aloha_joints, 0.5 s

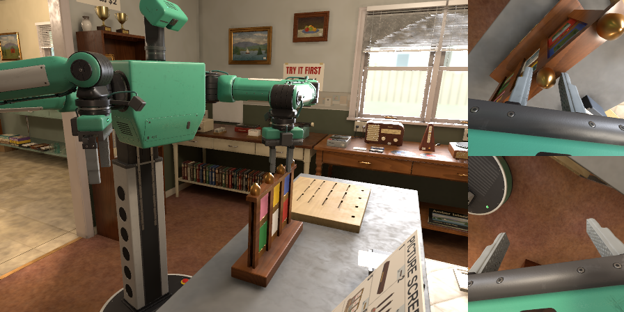R joints 101 81 -90 123 -83 98 -12, 436 -412 320, 0 0 -100, 82 -58 0, 110. L joints 89 27 -89 98 89 -91 -146, 580 65 252, 0 0 -100, 60 80 -1, 38. Torso joints 722. Base. Camera 1106 -704 527, -66 71 -25, 73 68 1
[1.553, 0.464, -1.548, 1.703, 1.558, -1.582, -2.548, 0.34, 1.755, 1.421, -1.567, 2.153, -1.448, 1.708, -0.214, 1.00, 0.722, 0.000, 0.000, 0.000]

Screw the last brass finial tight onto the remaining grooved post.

[1.590, 0.474, -1.516, 1.717, 1.600, -1.628, -2.511, 0.34, 1.755, 1.421, -1.567, 2.154, -1.448, 1.708, -0.213, 1.00, 0.722, 0.000, 0.000, 0.000]
